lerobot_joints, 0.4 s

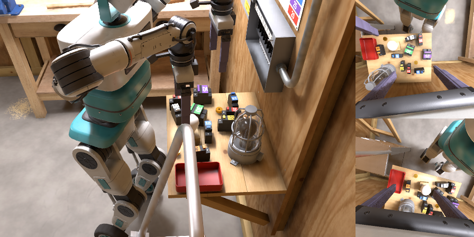R joints 139 35 -112 115 129 -83 39, 351 -132 226, 0 0 -100, -50 87 0, 128. L joints 136 29 -108 100 -50 90 -85, 391 108 266, 0 0 -100, -50 87 0, 128. Torso joints 369. Base. Camera 629 -850 902, -27 67 -69, 93 36 -2
{"right_j1.pos": 139.2, "right_j2.pos": 35.5, "right_j3.pos": -112.4, "right_j4.pos": 115.0, "right_j5.pos": 128.9, "right_j6.pos": -83.1, "right_j7.pos": 39.3, "right_grip.pos": 100, "left_j1.pos": 136.2, "left_j2.pos": 28.8, "left_j3.pos": -108.1, "left_j4.pos": 100.3, "left_j5.pos": -50.0, "left_j6.pos": 90.0, "left_j7.pos": -85.3, "left_grip.pos": 100, "t1.pos": 369.3, "forward.pos": 0.0, "left.pos": 0.0, "turn_left.pos": 0.0}

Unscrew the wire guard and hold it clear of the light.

{"right_j1.pos": 139.2, "right_j2.pos": 35.4, "right_j3.pos": -112.4, "right_j4.pos": 115.1, "right_j5.pos": 129.0, "right_j6.pos": -83.1, "right_j7.pos": 39.5, "right_grip.pos": 100, "left_j1.pos": 136.3, "left_j2.pos": 29.0, "left_j3.pos": -108.1, "left_j4.pos": 100.6, "left_j5.pos": -50.1, "left_j6.pos": 89.9, "left_j7.pos": -85.2, "left_grip.pos": 100, "t1.pos": 369.3, "forward.pos": 17.7, "left.pos": -1.2, "turn_left.pos": -5.8}
